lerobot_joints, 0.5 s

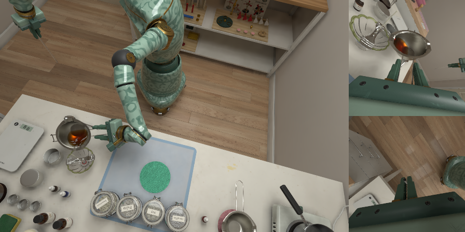R joints 138 -7 -107 39 -112 121 70, 676 -27 234, 16 -15 -98, -92 -37 -9, 5. L joints 134 25 120 71 58 133 -131, 613 529 148, 70 -61 -38, -25 -70 67, 33. Torso joints 123. Base. Camera 529 909 913, -29 -34 -89, -86 50 9
{"right_j1.pos": 137.8, "right_j2.pos": -7.0, "right_j3.pos": -107.0, "right_j4.pos": 39.3, "right_j5.pos": -112.2, "right_j6.pos": 121.3, "right_j7.pos": 69.7, "right_grip.pos": 4, "left_j1.pos": 134.4, "left_j2.pos": 25.2, "left_j3.pos": 120.2, "left_j4.pos": 70.8, "left_j5.pos": 58.4, "left_j6.pos": 132.5, "left_j7.pos": -130.9, "left_grip.pos": 30, "t1.pos": 122.7, "forward.pos": 0.0, "left.pos": 0.0, "turn_left.pos": 0.0}

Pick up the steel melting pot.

{"right_j1.pos": 137.8, "right_j2.pos": -6.9, "right_j3.pos": -107.0, "right_j4.pos": 39.4, "right_j5.pos": -112.2, "right_j6.pos": 121.2, "right_j7.pos": 69.7, "right_grip.pos": 0, "left_j1.pos": 131.9, "left_j2.pos": 30.2, "left_j3.pos": 123.0, "left_j4.pos": 62.6, "left_j5.pos": 55.5, "left_j6.pos": 138.7, "left_j7.pos": -123.0, "left_grip.pos": 21, "t1.pos": 122.8, "forward.pos": -0.1, "left.pos": -0.1, "turn_left.pos": 0.0}
